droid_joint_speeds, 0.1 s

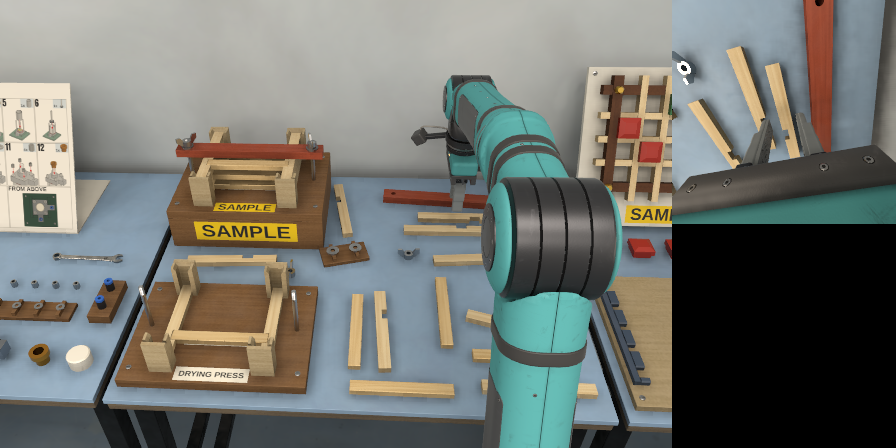R joints 7 14 94 0 72 91, 784 -90 55, 0 0 -100, 99 -14 0, 34. Camera -200 213 802, 78 -5 -63, -8 -100 -2

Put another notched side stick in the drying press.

[-0.01, 0.04, 0.13, 0.00, -0.16, 0.01, 0.69]
